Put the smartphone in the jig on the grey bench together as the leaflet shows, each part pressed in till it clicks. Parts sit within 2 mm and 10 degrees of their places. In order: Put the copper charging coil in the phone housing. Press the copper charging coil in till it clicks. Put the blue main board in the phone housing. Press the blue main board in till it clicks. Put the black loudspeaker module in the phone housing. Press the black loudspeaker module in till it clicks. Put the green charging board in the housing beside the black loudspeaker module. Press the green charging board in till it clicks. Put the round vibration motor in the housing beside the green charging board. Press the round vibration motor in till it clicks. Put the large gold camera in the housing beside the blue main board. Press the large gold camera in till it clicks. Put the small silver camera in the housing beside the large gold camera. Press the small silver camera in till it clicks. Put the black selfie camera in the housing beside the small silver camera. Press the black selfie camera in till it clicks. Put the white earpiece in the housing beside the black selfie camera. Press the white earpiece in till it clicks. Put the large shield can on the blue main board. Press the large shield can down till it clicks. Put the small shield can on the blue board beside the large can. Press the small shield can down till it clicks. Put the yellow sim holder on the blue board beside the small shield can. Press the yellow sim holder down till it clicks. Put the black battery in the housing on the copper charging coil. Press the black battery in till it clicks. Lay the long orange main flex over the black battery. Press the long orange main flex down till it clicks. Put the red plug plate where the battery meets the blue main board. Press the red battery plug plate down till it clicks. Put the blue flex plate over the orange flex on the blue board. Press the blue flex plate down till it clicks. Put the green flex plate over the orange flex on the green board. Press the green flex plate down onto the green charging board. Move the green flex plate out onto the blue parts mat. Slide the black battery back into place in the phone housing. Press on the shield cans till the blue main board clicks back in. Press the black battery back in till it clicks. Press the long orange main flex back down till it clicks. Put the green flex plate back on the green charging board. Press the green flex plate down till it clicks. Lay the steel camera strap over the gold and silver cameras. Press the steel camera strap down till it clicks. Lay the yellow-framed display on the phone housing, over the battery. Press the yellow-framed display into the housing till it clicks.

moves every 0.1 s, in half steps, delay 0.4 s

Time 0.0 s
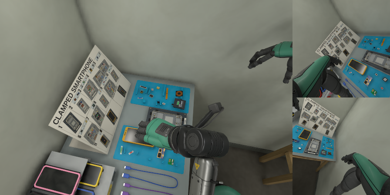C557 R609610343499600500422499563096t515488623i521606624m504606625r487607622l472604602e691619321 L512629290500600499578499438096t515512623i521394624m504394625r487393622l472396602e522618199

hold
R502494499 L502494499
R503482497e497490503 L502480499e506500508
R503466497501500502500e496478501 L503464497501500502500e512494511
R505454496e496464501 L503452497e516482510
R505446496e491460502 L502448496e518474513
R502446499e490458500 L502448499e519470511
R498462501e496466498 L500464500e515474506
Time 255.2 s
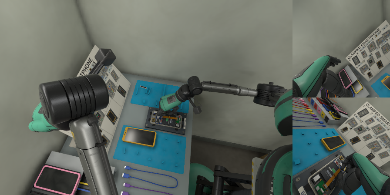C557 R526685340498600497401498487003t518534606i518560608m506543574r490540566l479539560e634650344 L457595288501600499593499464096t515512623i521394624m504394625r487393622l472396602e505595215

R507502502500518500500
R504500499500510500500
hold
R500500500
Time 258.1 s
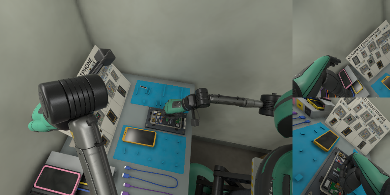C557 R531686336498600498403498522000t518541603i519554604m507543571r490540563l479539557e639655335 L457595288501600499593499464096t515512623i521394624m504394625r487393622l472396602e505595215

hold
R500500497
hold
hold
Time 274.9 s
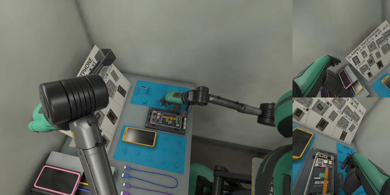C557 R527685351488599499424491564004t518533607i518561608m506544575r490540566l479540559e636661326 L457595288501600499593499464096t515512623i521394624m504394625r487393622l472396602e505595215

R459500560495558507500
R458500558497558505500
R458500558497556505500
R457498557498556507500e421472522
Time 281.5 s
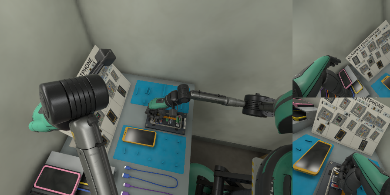C557 R509689338489596475407499536000t518535606i519553609m507544567r490541560l479540554e622658336 L457595288501600499593499464096t515512623i521394624m504394625r487393622l472396602e505595215

R501486501r500500502
R504484507t500501500m500500502r500500502l500500502
R505486512i500499499m500500502r500500502
R504490510m500500502r500500502
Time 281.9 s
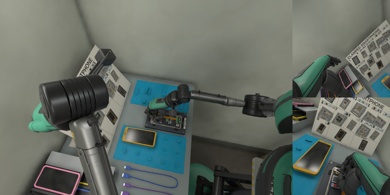C557 R509689338489596475407499536002t518534606i518557608m507543568r490541560l479540555e622658336 L457595288501600499593499464096t515512623i521394624m504394625r487393622l472396602e505595215

Rm500500502l500500501
Rm499500502r500499501
Rm499500502r500499501
R501500499501500499500t500498500i500502500m500500502l501499501
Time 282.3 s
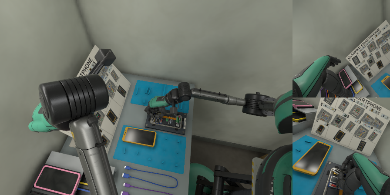C557 R510686339489596476407499536002t518535606i518559608m507543571r490541563l478540558e622657338 L457595288501600499593499464096t515512623i521394624m504394625r487393622l472396602e505595215

R499502496509504495500r500500501
R498504494517508493500t500498500r500500501
R496504490526510490500
R495504488529512488500
R496504490523510490500
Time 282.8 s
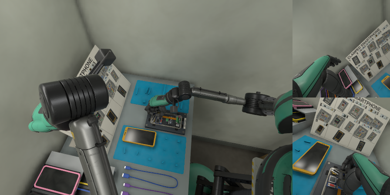C557 R510686339490596476407499536001t518535606i518559608m506543573r490540565l478540559e622657338 L457595288501600499593499464096t515512623i521394624m504394625r487393622l472396602e505595215

R498502494513506494500
R500506497
R500510500
hold
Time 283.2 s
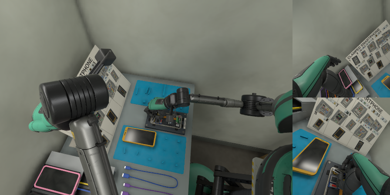C557 R510687338496600493409499542004t518533606i518561608m507543574r490540566l479539559e618658337 L457595288501600499593499464096t515512623i521394624m504394625r487393622l472396602e505595215

hold
R500500500
Rt500505500i500495500
hold
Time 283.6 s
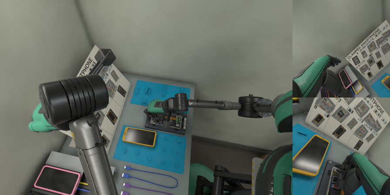C557 R509688338498600498410499544004t518533606i518561608m507543574r490540566l479539559e616659336 L457595288501600499593499464096t515512623i521394624m504394625r487393622l472396602e505595215

Ri501495500
Ri501495500
Ri501495500
Rt500501500
Rt500499499i500499499
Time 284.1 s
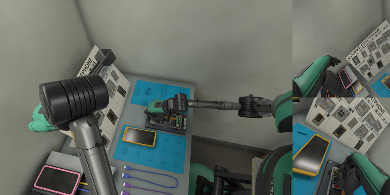C557 R509689338498600498410499544000t518537606i518557608m507543574r490540566l479539559e616659336 L457595288501600499593499464096t515512623i521394624m504394625r487393622l472396602e505595215

Rt500502498i500497498m500500498r500500498l500500499
Rm500500497r500500497l500500497
Rt501504498i501496498m500500497l501500497
R501500499500494500500m500500497r500500497
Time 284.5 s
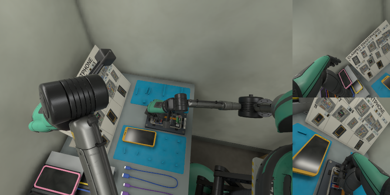C557 R509689338498600498410499544000t518538607i519553609m507543574r490540566l479539559e616659336 L457595288501600499593499464096t515512623i521394624m504394625r487393622l472396602e505595215

R501498499500482500500m500500497r500500497l501501498
R501498499500476500500m500500497l500500498
R500500500500476500500m500500497r500500497l500500498
R500500500500482500500m500500497l500500498
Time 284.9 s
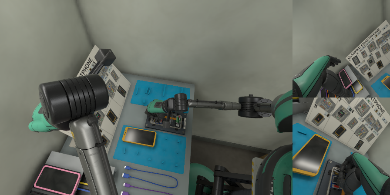C557 R509689338498600498410499544000t518537606i519553608m507543572r490540563l479539557e616659336 L457595288501600499593499464096t515512623i521394624m504394625r487393622l472396602e505595215

hold
Rt500502499i500498499
Rt500499500i500499500m500500502r500500501l500500501
Ri500501500m500500502
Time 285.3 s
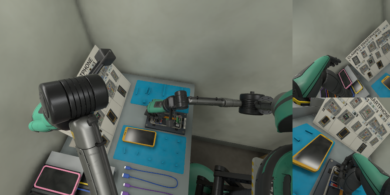C557 R509689338499600498405499531000t518538606i520553608m507543568r490540560l479539555e617657339 L457595288501600499593499464096t515512623i521394624m504394625r487393622l472396602e505595215

Rt500498500i500502500
Rt500497500i500503500
Rt500497500i500504500
Rt500497500i499506500m500500503r500500502l500500502
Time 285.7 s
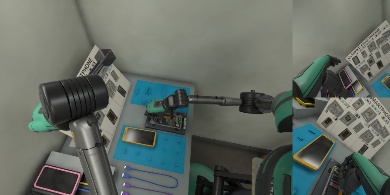C557 R509689338499600498404499527000t518537606i520553608m507543566r490540559l479540553e618656339 L457595288501600499593499464096t515512623i521394624m504394625r487393622l472396602e505595215

Rm500500505r500501504l501499504
hold
Rm500500503r500500503
R501494499r500500502l500500502
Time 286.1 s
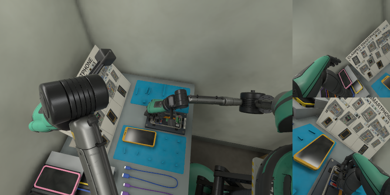C557 R510689338499600498404499527000t518535606i520556608m507543568r490540560l478540554e618656339 L457595288501600499593499464096t515512623i521394624m504394625r487393622l472396602e505595215

R501488499
R501482504m500500501
R502482511r500500501
R502486514
